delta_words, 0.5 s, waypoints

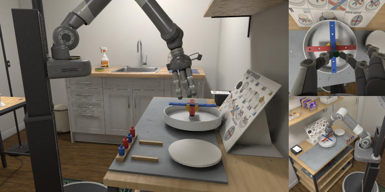R 202 237 981, 27 94 -21, -28 -13 -95, 16, tips 0 -23 175, 30 95 177, 0 17 178, -30 95 176. Base. Camera 416, 0 25 97, 100 2 0

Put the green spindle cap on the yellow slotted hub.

R left 2 down 9 away 6 ccw 2 close 14t500503499i500504498m500494498r500504498 B500500500
